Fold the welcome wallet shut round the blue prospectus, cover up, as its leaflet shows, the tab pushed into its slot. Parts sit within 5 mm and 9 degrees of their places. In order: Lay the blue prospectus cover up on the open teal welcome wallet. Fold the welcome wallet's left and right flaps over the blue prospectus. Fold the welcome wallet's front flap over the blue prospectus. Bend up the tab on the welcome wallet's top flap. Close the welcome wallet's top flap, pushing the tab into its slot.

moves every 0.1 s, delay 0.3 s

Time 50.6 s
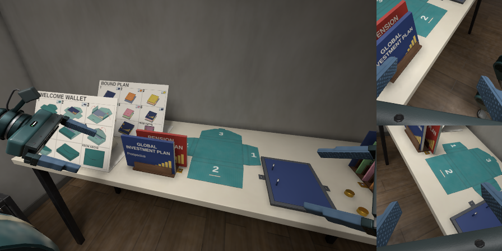C528 R553561307449552569554457572110e608590227 L430566336578559519510518402110e373578267 E523529

hold
E490505
E464519
E430536
E402551
E391557
E402552
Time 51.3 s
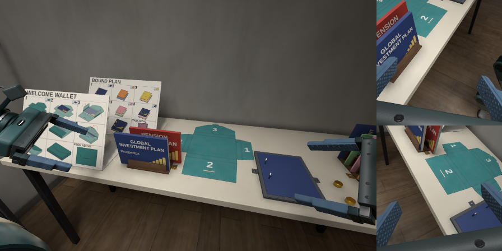C529 R550561309446552567552457574110e608589232 L426565333577559522514518403110e371577262 E521530

E432536
hold
hold
hold
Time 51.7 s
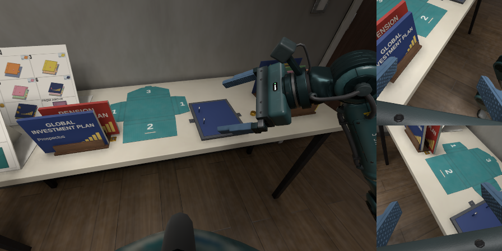C543 R508556328423552537514457589110e595584284 L386560295560559554555518419110e368572207 E495543

hold
hold
hold
hold
R500497500e500497500 L500497500e500497500
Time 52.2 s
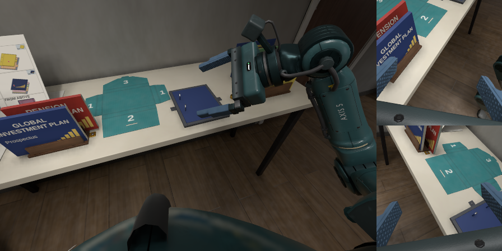C545 R500555329420552530506457590110e590583293 L381559286555559559562518424110e370571198 E490546

R500490500e500490500 L500490500e500490500
R500481500e500482501 L500481500e500482500
R500475500e499476502 L500475500e499477501
R500473500e499474503 L500473500e498475502
R500475500e500476502 L500475500e499476501
R500477500e500478501 L500477500e500478500
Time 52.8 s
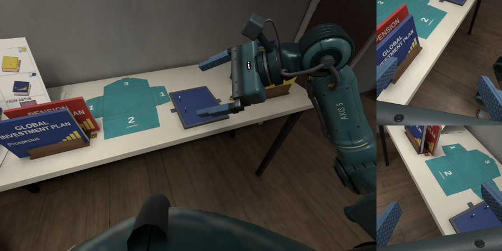C545 R500554329420552530506457590110e590583293 L381558286555559559562518424110e370571198 E490546

R500479500e500479499 L500479500e500479500
R500478500e500479500 L500478500e500479500
R500481500e500480499 L500481500e501480499
R500486500e501484495 L500486500e503483498
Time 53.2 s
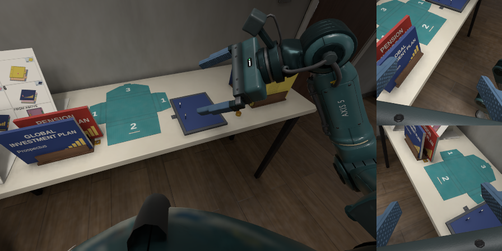C545 R500553329420552530506457590110e589582294 L381557286555559559562518424110e370570198 E490546

Re501492495 Le503491498
hold
hold
hold
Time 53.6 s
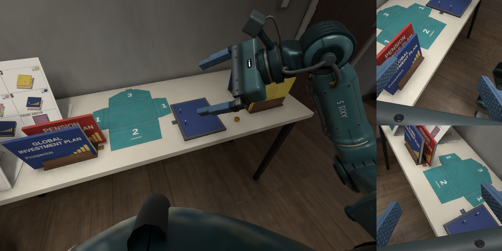C545 R500554329420552530506457590110e589583293 L381558286555559559562518424110e370571198 E490546

hold
B501500502
B508498509
B520496523
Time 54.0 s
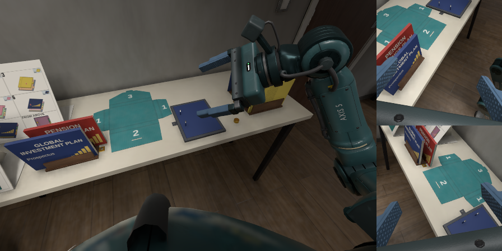C545 R500555329420552530506457590110e589583293 L381559286555559559562518424110e370571198 E490546

B534494538
B546493551
B555492561
B562491568
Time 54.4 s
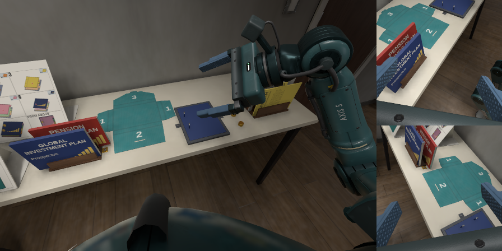C545 R500555330420551530506457590110e590583290 L381559286555559559562518424110e370572198 E490546

B565490573
B566491574
B563491571
B559492566
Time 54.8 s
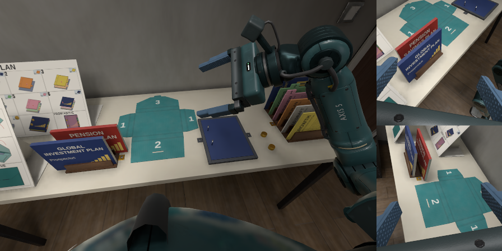C545 R500555330420552530506457590110e589583293 L381559286555559559562518424110e370572198 E490546

B551492557
B541494546
B528495533
R500499498 B515497518
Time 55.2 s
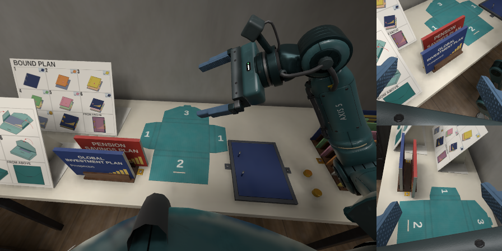C545 R500555329420552530506457590110e591583288 L381559286555559559562518424110e370571197 E490546

hold
hold
hold
hold
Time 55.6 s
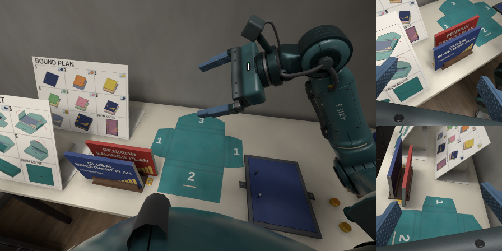C545 R500555329420552530506458590110e590583292 L381559286555559559562518424110e371571197 E490546

hold
hold
hold
R494509501498500502460 L498495517504496499460
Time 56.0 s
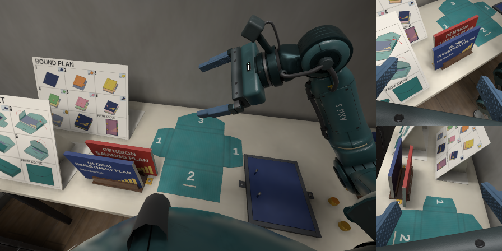C545 R500555329420552530506457590110e589583293 L381559286555559559562518424110e370571198 E490546

R488519503496500504460 L496488537509491497460
R485524503495500505460 L493481554515486495460
R485524502496501506460 L489475563519483495460
R485524500496501506460 L484468566524480495460
R486524500496500505465 L480462564527479496460e491491515
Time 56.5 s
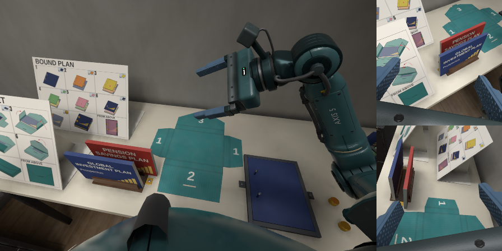C545 R498559330418550528507460591099e588586291 L380557293553555565567521428099e369570200 E490546

R487523498495500504500 L476457556531479497460e493492513
R487524496495500504500 L474453546533480499460e494493513
R487523493496501505500 L474450532535481502460e496497512
R488523492496501505500 L476450519536482504460e496497511
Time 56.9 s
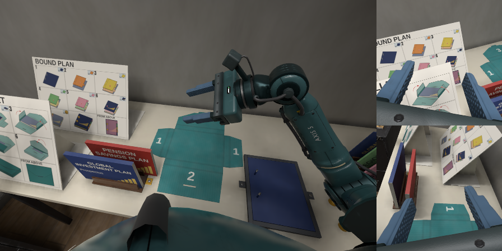C545 R491568330415545526511466593063e585594285 L375545320535528589584533457063e365567206 E490546

R488522489496500505500 L480451506536484507465e498500510
R488522488496500505500 L486452495536485509500e497497509
R489522487496500504500 L491455485536486511500
R489521485496500504500 L500459478536488513500
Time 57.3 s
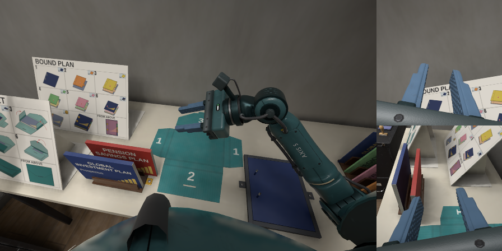C545 R486578328412541524514473595046e583600278 L365526335510482598589545499027e363564212 E490546

R490520485496501505500 L507466472535489515500
R490520483496501505500 L513472467534489516500
R490519482496500505500 L520479464533490517500
R489519482495500505500 L527486463533490518500
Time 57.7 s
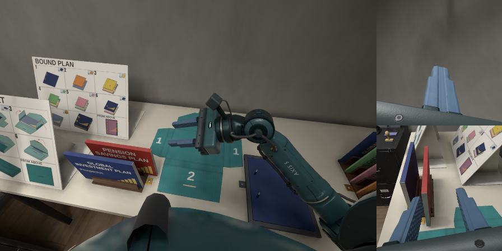C545 R481587323409536522515480597046e581605269 L361507330499437578578548540000e362564216 E490546

R489519483495500505500 L533495463533490518500
R489519483495500505500 L539502464533490518500
R489520485496500505500 L544509467533490519500
R489521486495500505500 L548515471533490519500
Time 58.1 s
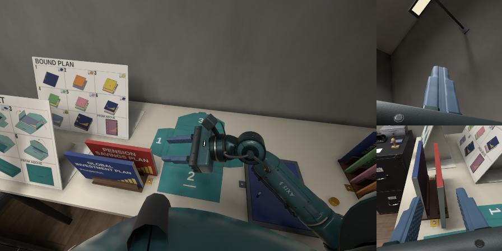C545 R477594317407531521517486598046e580609259 L367498318507411546562540568000e364569222 E490546

R488522489495501506500e492504480 L553522476532490519500
R489521491496501505500e492504483 L557528481532490519500
R493513494497500503500 L560533486533490519500
L562537493533490519500
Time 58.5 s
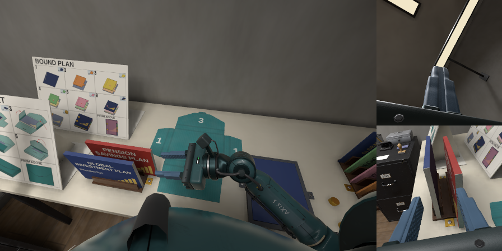C545 R472603309405525519518495598046e578611251 L386501302531405498541511591000e368577232 E490546

R500501500 L563539499532491518500
L563540504531492517500
R500500500 L563540509530493517500e517497538
L562540513530493517500e517494537
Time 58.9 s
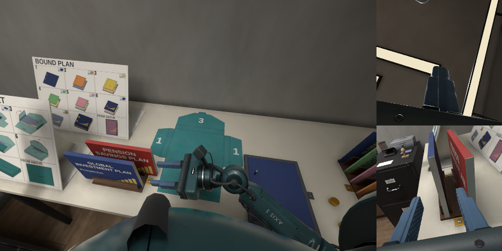C545 R469608307404521518519500598046e576612246 L411514296556426464529477593000e374582246 E490546

L560540516530494516500
L558541520529494516500
L556542523529495517500
L554543527530495519500
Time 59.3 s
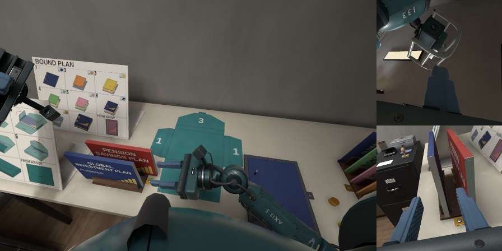C545 R469609307404521518519500598046e576612246 L437530298574462444530445578000e382582262 E490546

L551545530531495520500
L546548534532496521500
L538549537532497522500
L530549540532497523500
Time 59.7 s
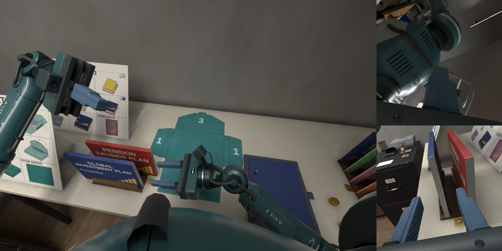C545 R469609307404521518519500598046e576612246 L458546305581499441540427556000e391579276 E490546

L519549543531497524500
L510548545530498525500
L498546546529499526500
L488543547528500527500
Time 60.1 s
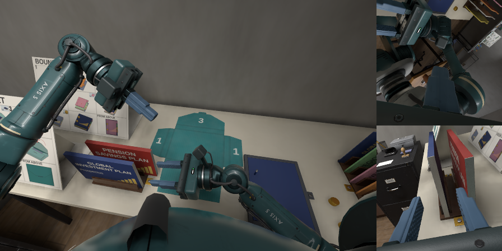C545 R469609307404521518519500598046e576612246 L477568320573553458565426519000e400571287 E490546

L476541547527500528500
L468537546526500528500
L462531542523501528500
L460525537519501526500
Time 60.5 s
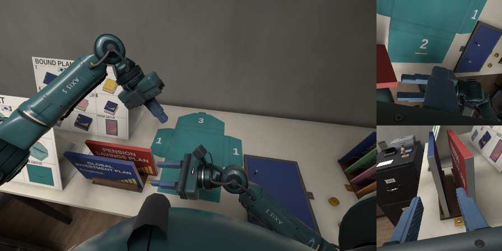C545 R469609307404521518519500598046e576612246 L478585336551584483585448495000e404564292 E490546

L464519529515501521500
L470514521511501516500
L482507511506501509500
L494502504
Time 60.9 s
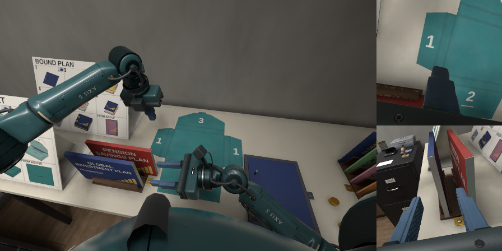C545 R469609307404521518519500598046e576612246 L462601356509598517598494482000e405559294 E490546

hold
hold
hold
hold
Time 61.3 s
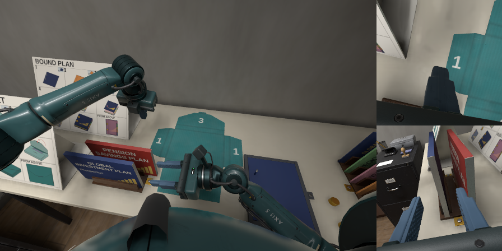C545 R469609307404521518519500598046e576612246 L454605361495596527598511481000e404559294 E490546

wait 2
R485501502500500500488
R471503504
R464504505 L500501500
R467506505
R472506504
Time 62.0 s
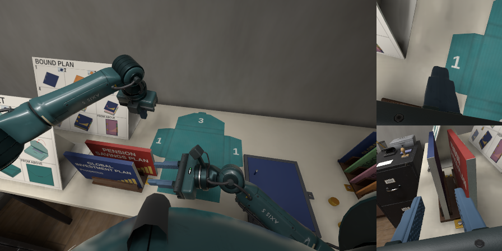C545 R465609307404521518518500598039e574612247 L454605361495596527598510481000e403559294 E490546

R477505504500500500494
R483504503
R488503503
hold
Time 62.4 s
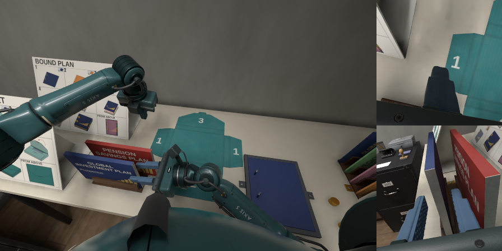C545 R452611309404521518518500598030e562615251 L455605361495596527598510481000e404559294 E490546

R498500500
hold
R500500500500500500472
hold
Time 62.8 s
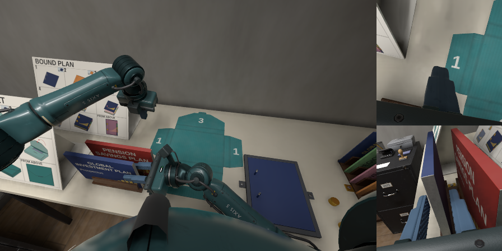C545 R448612310404521518518500598028e557616253 L455605361495596527598510481000e404559294 E490546

hold
hold
hold
hold
hold
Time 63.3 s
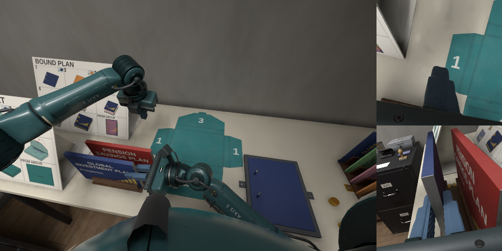C545 R448612310404521518518500598012e557616253 L455605361495596527598510481000e404559294 E490546

hold
R500494500
R500488500
R500478500
R501471500
R504468499e494500500
R506471499501501502500e496500499
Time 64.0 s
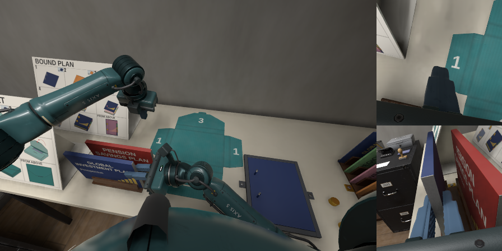C545 R448611310404522518518500598012e556616253 L455605361495596527598510481000e404559294 E490546

R505482499e499500499
R502492500500500502500
R500498500
hold
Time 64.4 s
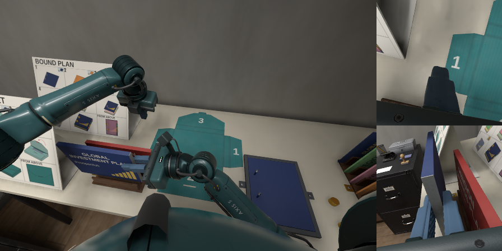C545 R449599310404522518519500598012e554616254 L455605361495596527598510481000e404559294 E490546

hold
hold
R500499499
hold
hold
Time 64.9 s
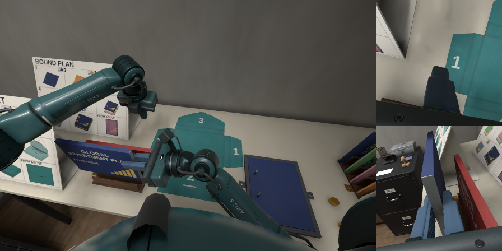C545 R450597310404521518519500598012e554616254 L455605361495596527598510481000e404559294 E490546

hold
R521493497493500502500
R543487495486500503500
R555484494483501503500
R554483494482501503500
R553484493482501503500e536491488
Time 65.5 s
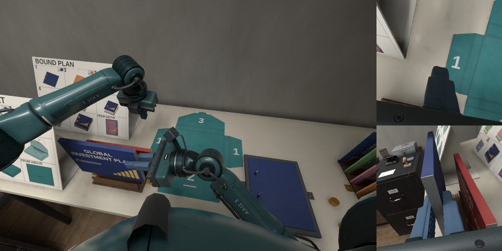C545 R455596309404522517519507598012e556616253 L455605361495596527598510481000e404559294 E490546

R554486494482501503500e536489487
R555488494483501500500e538486488
R556490495484502497500e540481490
R556492496484502495500e539479490
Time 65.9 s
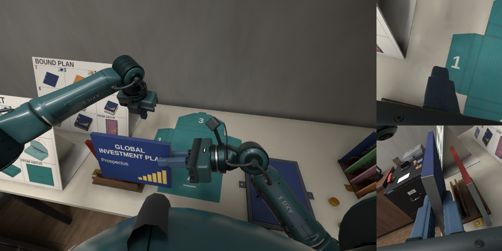C545 R478590306403522512519532593012e572613249 L455605361495596527598510481000e404559294 E490546

R556494497485502495500e537477489
R555495500484502494500e533477492
R551497504484503494500
R540499512483504494500
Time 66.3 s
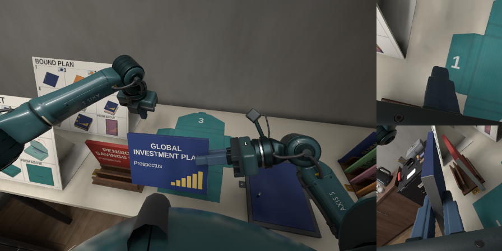C545 R501586304405530508523552583012e588606245 L455605361495596527598510481000e404559294 E490546

R526502519483506494500
R513504526483507494500 L500500500
R504505529483508495500
R498506534483509495500
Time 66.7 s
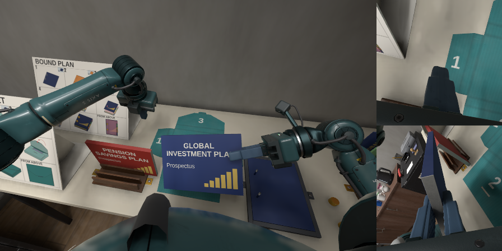C545 R519586307408540504532567567012e600597243 L454605361495596527598510481000e404559294 E490546

R494507537483509495500e495495539
R492508538484509495500e489497540
R492508537484509496500e485498538
R492507537484509495500e483497538
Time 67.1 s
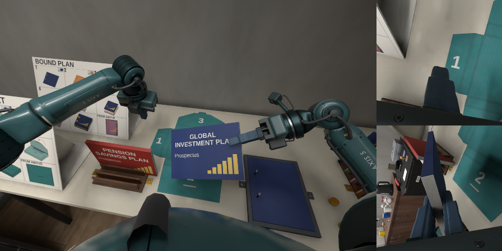C545 R521589319413549503545577545012e604592256 L455605361495596527598510481000e404559294 E490546

R492507537484508495500
R492507537483508495500
R492508536483509496500
R491508535484509496500
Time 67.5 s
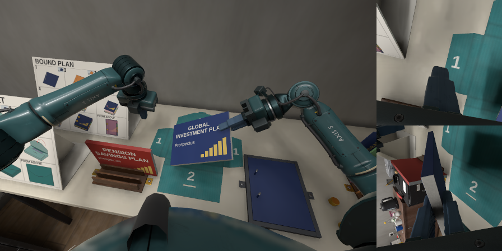C545 R517592335418557500556580520012e599590273 L455605361495596527598511481000e404559294 E490546

R491509533486508496500
R491512526491505497500
R492514517
R495509508
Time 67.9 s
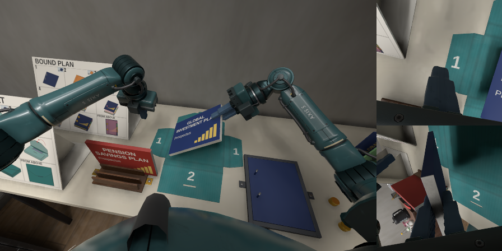C545 R514596350422563495563578493012e590587288 L455605361495596527598510481000e404559294 E490546

hold
hold
hold
hold
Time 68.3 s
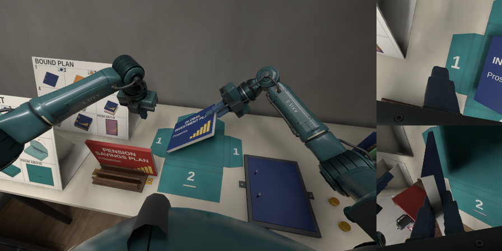C545 R511601357424564494564575487012e584586294 L455605361495596527598510481000e404559294 E490546

R499504500
R497509500500499501500
R496512499
R497512499
R499512499500500502500
R501511499500500503500
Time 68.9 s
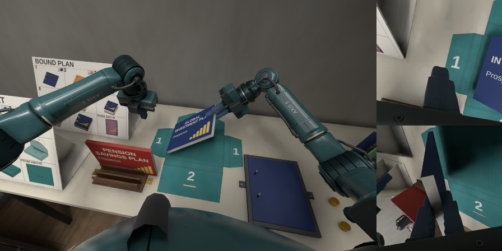C545 R511603356424564494564575488012e583587294 L455605361495596527598510481000e404559294 E490546

R501506500
R501502500500500500515
R500500500500500499508
hold
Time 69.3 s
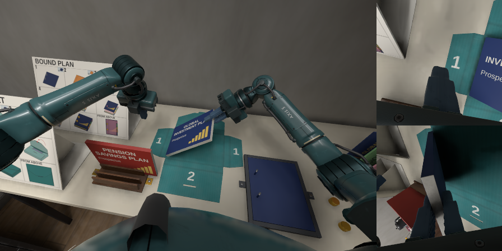C545 R511608356423563493563577488012e583589292 L455605361495596527598510481000e404559294 E490546

R500500500
R500500500500500500508
R503501499
R507502499500500500511
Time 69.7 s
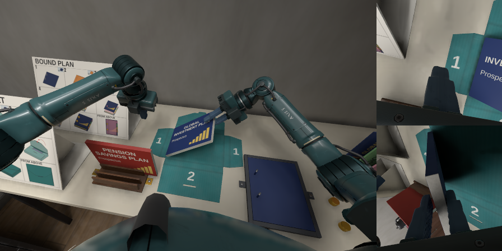C545 R511608356422563493563577488020e583589292 L455605361495596527598510481000e404559294 E490546

R511507498
R514513498500500500505e504505492
R515518497
R514519497
